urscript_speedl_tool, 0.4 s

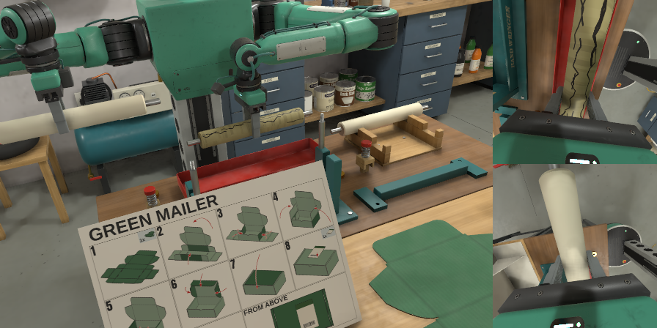R -421 339 794, 0 100 0, -36 0 93, 45. L -21 489 1010, 1 100 0, -38 0 92, 45. Base. Camera 1420, -4 51 86, 100 8 0

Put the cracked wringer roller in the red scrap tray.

speedl(in_tool([0.000, 0.000, 0.000, 0.00, 0.00, 0.00]), a=5) # right
rq_move(175) # right
speedl(in_tool([0.004, 0.000, 0.089, -0.01, 0.02, 0.00]), a=5) # left
rq_move(175) # left
set_base([0.000, 0.000, 0.000])
